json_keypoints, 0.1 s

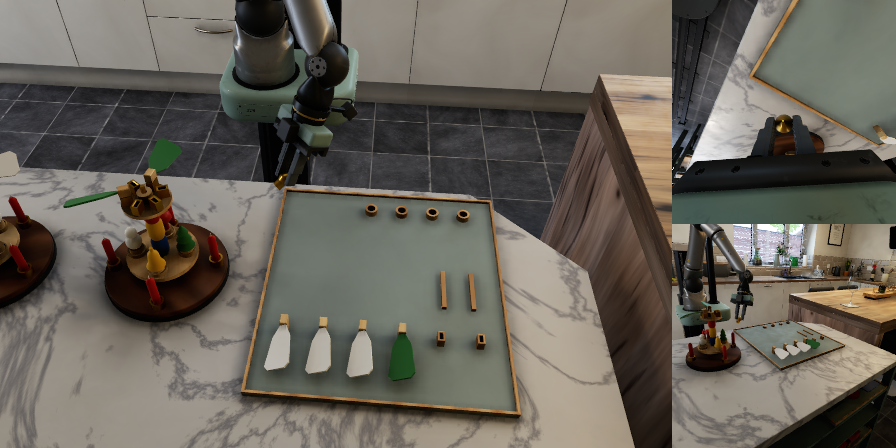R 469 119 958, 28 -32 -90, 75 66 0, 22. Base. Camera 1302 287 1699, -69 -6 -72, -9 100 0
{"arm": {"points": [435.2, 157.1, 1066.2, 452.7, 104.6, 957.6, 484.7, 132.5, 957.6]}, "base": [0.0, 0.0, 0.000]}

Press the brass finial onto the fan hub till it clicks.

{"arm": {"points": [450.9, 144.7, 1080.2, 466.3, 101.9, 968.8, 483.4, 112.7, 968.8]}, "base": [0.0, 0.2, 0.000]}
